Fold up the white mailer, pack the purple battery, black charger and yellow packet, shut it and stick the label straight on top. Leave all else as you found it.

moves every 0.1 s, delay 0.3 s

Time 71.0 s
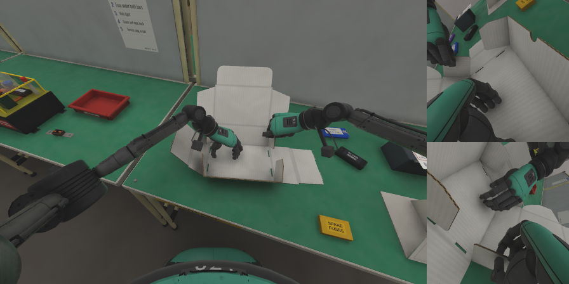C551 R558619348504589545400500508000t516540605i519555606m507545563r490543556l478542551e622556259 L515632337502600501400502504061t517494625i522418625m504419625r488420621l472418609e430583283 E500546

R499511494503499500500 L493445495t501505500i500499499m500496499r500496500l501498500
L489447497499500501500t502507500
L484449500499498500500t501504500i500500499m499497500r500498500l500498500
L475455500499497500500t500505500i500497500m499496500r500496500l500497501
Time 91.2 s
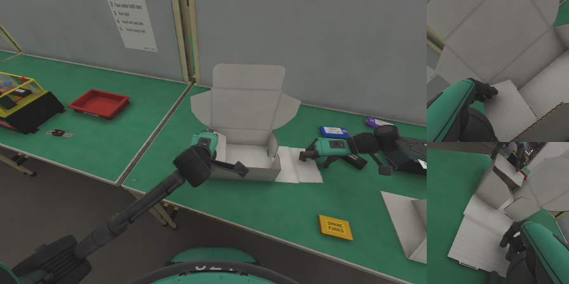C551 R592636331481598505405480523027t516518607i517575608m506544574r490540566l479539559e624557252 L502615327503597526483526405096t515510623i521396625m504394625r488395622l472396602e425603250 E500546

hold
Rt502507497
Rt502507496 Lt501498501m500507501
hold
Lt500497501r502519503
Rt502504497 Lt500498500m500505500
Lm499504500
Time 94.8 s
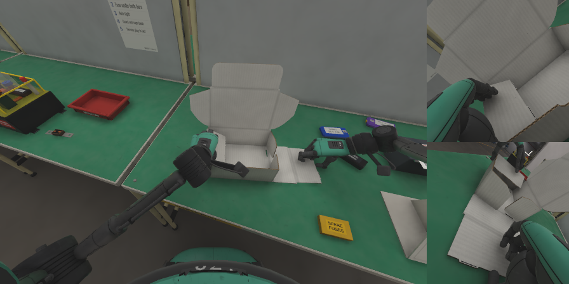C551 R591636331480598505405480523026t517518606i517575608m506544574r490540566l479539559e624557253 L502616327503597525484525405096t516508623i521396625m504394625r487393621l472396602e426604250 E500546

Rt500502499
hold
Rt501502499
Lm499501500
Lr504524504
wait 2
Rt501502499
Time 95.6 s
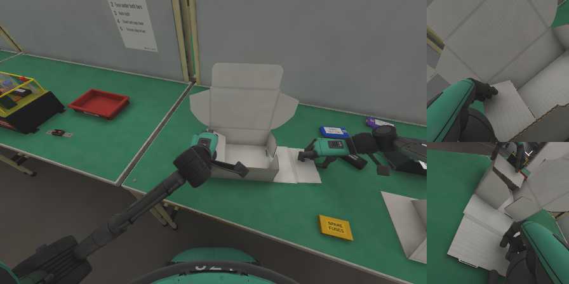C551 R591636331480598505405480523026t518518606i517575608m506544574r490540566l479539559e624557253 L502616327503597525484526405096t516508623i521396625m504394625r487393621l472396602e426603250 E500546

Lr503525504
hold
hold
R495501502 Lm499502500
Rt502503499
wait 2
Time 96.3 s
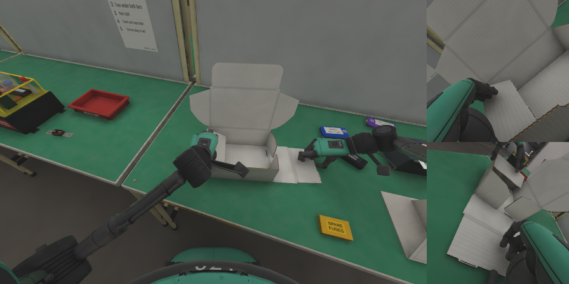C551 R591636331480598505405480523026t518518606i517575608m506544574r490540566l479539559e624557253 L502616327503597526484526405096t516508623i521396625m504394625r488393622l472396602e426603250 E500546

Rt501503499
Rt500503499
Lt499499500
hold
Rt499503499
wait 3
Rt499503499 Lr503525504
hold
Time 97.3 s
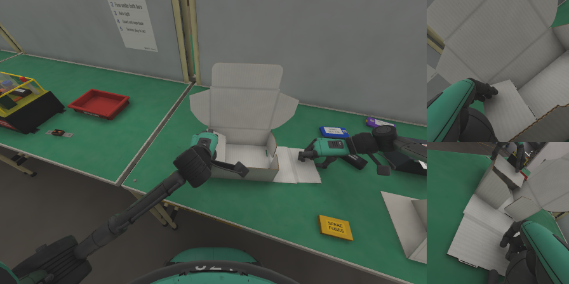C551 R591636331481598505405480523026t518519606i517575608m506544574r490540566l479539559e624557253 L502615327503597526484526405096t516509623i521396625m504394625r488393622l472396602e426603250 E500546

Lm499502501
Rt499503499
hold
Rt498502500 Lr503525503
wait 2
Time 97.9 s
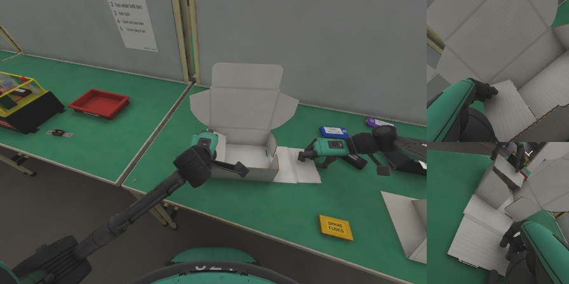C551 R591636331481598505405480523026t518519606i517575608m506544574r490540566l479539559e624557253 L502615327503597526484526405096t515509623i521396625m504394625r488394622l472396602e426603250 E500546

Rt498503499
hold
hold
hold
Rt498504499 Lm499501500
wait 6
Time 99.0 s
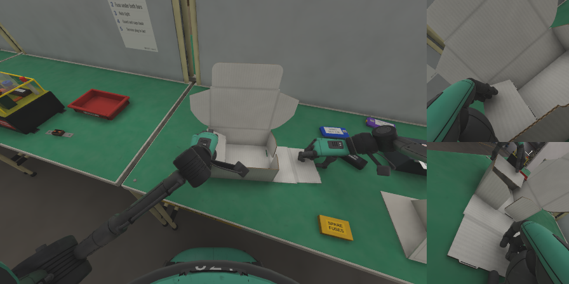C551 R591636330481598505405480524026t517518606i517575608m506544574r490540566l479539559e624557253 L502615327503597526484526405096t515509623i521396625m504394625r487394622l472396602e426603250 E500546

Lr502525503
hold
hold
hold
Rt499505499
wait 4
Lr503524502
hold
hold
Lr503524503
hold
hold
hold
